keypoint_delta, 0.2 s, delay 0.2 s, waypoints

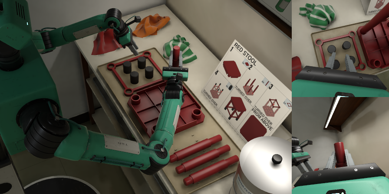R 132 1149 1354, 7 -42 90, 100 0 -8, 29. L -52 1229 1477, 46 89 1, 4 0 -100, 32. Base. Camera 1378, 0 73 69, 100 0 0

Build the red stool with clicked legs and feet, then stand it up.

R501496499530504500472504504 L499499500501501500501500500 B500500500
